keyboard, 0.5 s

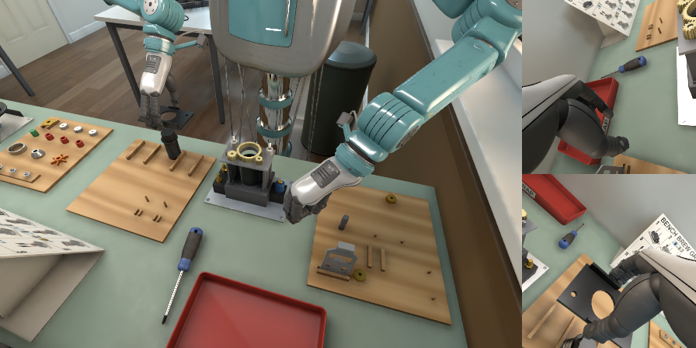R -228 373 530, 0 100 -1, -30 0 -95, 66, tips 15 4 125, 21 85 126, 4 86 125. L 89 425 280, 0 100 0, 90 0 43, 22, tips 16 -21 125, 15 -72 125, 7 -44 74. Base. Camera 567, 0 74 67, 100 -1 0

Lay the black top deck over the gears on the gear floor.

R> d119 r15 s53 q1 x15
